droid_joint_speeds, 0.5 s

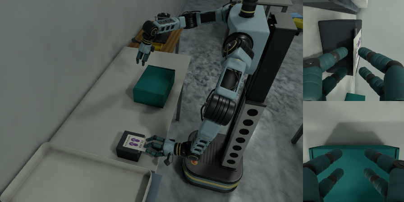R joints 70 9 -71 73 -127 91 -30, 571 -12 989, 26 -1 -97, -5 -100 0, 33, tips 18 -25 131, 19 25 131, -19 25 131, -19 -25 131. L joints 40 76 -120 88 -80 -71 -10, 387 476 836, 98 0 -18, 18 0 98, 15, tips 19 14 131, 19 -17 131, -19 -18 131, -19 17 131. Torso joints 764. Base. Camera 192 1078 1709, 21 -71 -68, -96 -28 -1

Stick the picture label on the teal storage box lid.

[0.00, 0.00, 0.00, 0.00, 0.00, 0.00, 0.00, 0.70, 0.000, 0.000, 0.000, 0.000, 0.000, 0.000, 0.000, 0.000, 0.000, 0.000, 0.000, 0.000, 0.00, 0.00, 0.01, -0.01, 0.00, 0.01, 0.00, 1.00, 0.000, -0.015, 0.000, 0.000, 0.014, 0.000, 0.000, 0.013, 0.000, 0.000, -0.014, 0.000, 0.000, 0.000, 0.000, 0.000]
